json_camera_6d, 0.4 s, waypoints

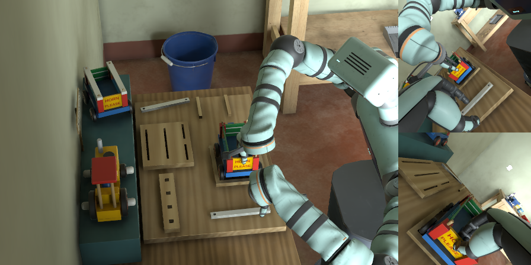R 118 69 1774, 2 70 71, -13 -70 70, 2, tips 13 32 104, 18 46 105, 3 46 105. L 145 177 1582, 0 75 67, 14 66 -74, 15, tips 13 -20 104, 13 -59 105, 5 -37 62. Base. Camera 1339, 0 -75 -66
{"right": {"position": [0.118, 0.069, 1.774], "rotation": [-0.991, 0.106, -0.078, -0.131, -0.702, 0.700], "gripper": 0.002, "thumb": [0.013, 0.032, 0.104], "index": [0.018, 0.046, 0.105], "middle": [0.003, 0.046, 0.105]}, "left": {"position": [0.145, 0.177, 1.582], "rotation": [0.990, -0.095, 0.103, 0.140, 0.659, -0.739], "gripper": 0.015, "thumb": [0.013, -0.020, 0.104], "index": [0.013, -0.059, 0.105], "middle": [0.005, -0.037, 0.062]}, "base": [0.000, 0.000, 0.000]}

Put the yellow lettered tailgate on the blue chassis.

{"right": {"position": [0.118, 0.070, 1.774], "rotation": [-0.991, 0.106, -0.078, -0.131, -0.702, 0.700], "gripper": 0.009, "thumb": [0.013, 0.028, 0.104], "index": [0.018, 0.051, 0.105], "middle": [0.003, 0.051, 0.105]}, "left": {"position": [0.145, 0.177, 1.582], "rotation": [0.990, -0.094, 0.103, 0.140, 0.659, -0.739], "gripper": 0.015, "thumb": [0.013, -0.020, 0.104], "index": [0.012, -0.059, 0.105], "middle": [0.005, -0.037, 0.062]}, "base": [0.000, 0.000, 0.000]}
